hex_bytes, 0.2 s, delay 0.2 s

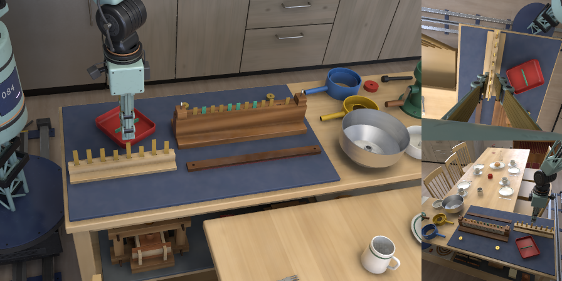R -155 919 978, 0 100 0, -25 0 97, 18. Base. Camera 1081, 5 69 72, 100 -8 0

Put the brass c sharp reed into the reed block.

7FF800872800800800E5C800800800
